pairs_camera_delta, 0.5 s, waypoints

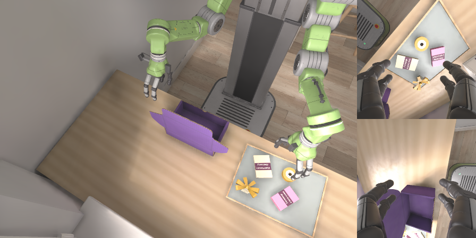R -84 -128 1052, -6 67 74, 48 -63 61, 95, tips 19 -55 147, 18 56 147, -18 57 147, -18 -56 147. L 399 145 904, -2 54 84, 26 81 -52, 110, tips 18 63 147, 18 -63 147, -18 -63 147, -18 63 147. Base. Camera 1055, -6 -43 -90

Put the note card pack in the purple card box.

R: position x=+0 y=+0 z=+0 grip=-34 thumb thumb_x=+0 thumb_y=+12 thumb_z=-2 index index_x=+0 index_y=-24 index_z=-15 middle middle_x=+0 middle_y=-21 middle_z=-11 ring ring_x=+0 ring_y=+24 ring_z=-15 | L: position x=+2 y=+63 z=+0 rotation rx=+3.1 ry=-1.5 rz=-7.2 grip=-25 thumb thumb_x=+0 thumb_y=-13 thumb_z=+0 index index_x=+0 index_y=+13 index_z=+0 middle middle_x=+0 middle_y=+13 middle_z=+0 ring ring_x=+0 ring_y=-13 ring_z=+0 | base forward=+0 left=+0 turn_left=+0.0
